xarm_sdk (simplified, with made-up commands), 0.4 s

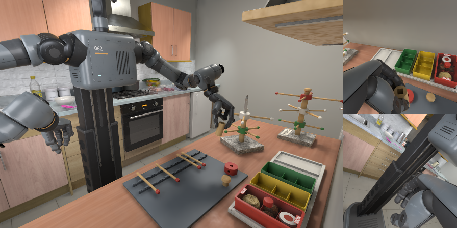R 226 -298 189, -15 12 -98, -76 62 19, 22, tips 17 27 123, 25 66 125, 6 66 124, -13 40 66. L 592 186 219, 12 -40 -91, -78 -61 17, 19, tips 17 -28 123, 25 -63 125, 6 -63 125, -13 -42 57. Base. Camera 872 -457 474, -62 72 -30, 76 65 0
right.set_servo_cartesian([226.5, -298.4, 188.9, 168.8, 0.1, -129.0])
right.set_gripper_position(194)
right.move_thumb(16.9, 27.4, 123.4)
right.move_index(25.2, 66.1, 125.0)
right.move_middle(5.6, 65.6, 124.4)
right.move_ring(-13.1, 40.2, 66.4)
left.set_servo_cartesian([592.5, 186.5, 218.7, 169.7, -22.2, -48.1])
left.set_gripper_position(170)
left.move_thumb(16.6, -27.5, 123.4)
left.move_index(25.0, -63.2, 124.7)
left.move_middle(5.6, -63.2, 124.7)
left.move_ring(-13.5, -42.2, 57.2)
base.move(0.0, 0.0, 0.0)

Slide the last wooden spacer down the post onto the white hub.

right.set_servo_cartesian([226.6, -298.3, 188.8, 168.9, 0.1, -129.0])
right.set_gripper_position(199)
right.move_thumb(16.9, 27.5, 123.4)
right.move_index(25.0, 66.6, 124.8)
right.move_middle(5.6, 64.8, 124.1)
right.move_ring(-13.1, 40.1, 66.5)
left.set_servo_cartesian([567.6, 267.3, 267.6, 170.4, -20.7, -41.7])
left.set_gripper_position(40)
left.move_thumb(21.7, -66.2, 106.4)
left.move_index(23.0, -42.3, 116.6)
left.move_middle(5.6, -42.2, 114.6)
left.move_ring(-13.2, -41.4, 57.6)
